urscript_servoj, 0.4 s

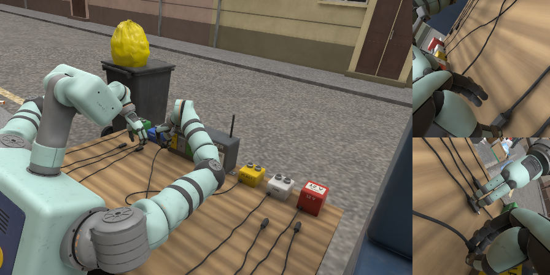R joints 107 27 -52 67 -115 85 121, 626 95 54, 21 0 -98, -3 100 0, 9, tips 12 27 104, 21 46 105, 6 51 104. L joints 93 76 -55 94 144 -85 -27, 582 201 46, 12 0 -99, -1 100 0, 39, tips 12 -14 104, 20 -65 105, 5 -65 105. Torso joints 89. Base. Camera -136 -577 575, 76 49 -42, 57 -81 10
servoj([1.8672, 0.4663, -0.9127, 1.1727, -2.0031, 1.4766, 2.1046]) # right
rq_move(227) # right
set_thumb([0.012, 0.027, 0.104]) # right
set_index([0.021, 0.046, 0.105]) # right
set_middle([0.006, 0.051, 0.104]) # right
servoj([1.6221, 1.3217, -0.9513, 1.6480, 2.5120, -1.4893, -0.4761]) # left
rq_move(132) # left
set_thumb([0.012, -0.014, 0.104]) # left
set_index([0.020, -0.065, 0.105]) # left
set_middle([0.005, -0.065, 0.105]) # left
set_torso([0.089])
set_base([0.000, 0.000, 0.0000])

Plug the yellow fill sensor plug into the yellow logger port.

servoj([1.8690, 0.4677, -0.9153, 1.1730, -2.0115, 1.4723, 2.1153]) # right
rq_move(255) # right
set_thumb([0.015, 0.041, 0.100]) # right
set_index([0.019, 0.038, 0.102]) # right
set_middle([0.005, 0.046, 0.102]) # right
rq_move(131) # left
set_thumb([0.012, -0.013, 0.104]) # left
